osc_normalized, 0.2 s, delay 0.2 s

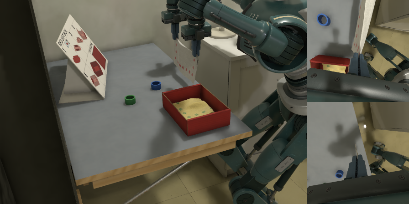R 418 -275 943, 0 0 -100, -92 -39 0, 2. L 322 -67 942, 2 -9 -100, -92 -39 1, 2. Base. Camera 308 1305 1488, 13 -86 -49, -99 -11 -7

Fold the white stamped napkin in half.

[0.000, 0.000, 0.000, 0.000, 0.000, 0.000, 0.93, 0.000, 0.000, 0.000, 0.000, 0.000, 0.000, 0.93, -0.135, -0.018, 0.039]
